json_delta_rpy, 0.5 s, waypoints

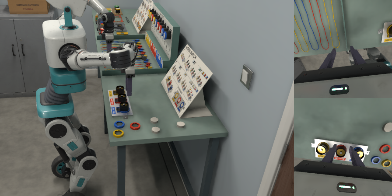R 352 -204 81, 0 1 -100, -14 -99 -1, 54. L 330 194 131, 0 0 -100, -13 -99 0, 60. Base. Camera -80 -1683 937, 30 81 -50, 95 -32 5

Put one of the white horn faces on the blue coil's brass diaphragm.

{"right": {"position": {"x": 37.7, "y": -185.3, "z": -0.9}, "rotation": {"roll": -0.5, "pitch": -0.1, "yaw": -0.1}, "grip": 0.45}, "left": {"position": {"x": -0.1, "y": 0.0, "z": -0.2}, "rotation": {"roll": 0.1, "pitch": 0.0, "yaw": 0.0}}}
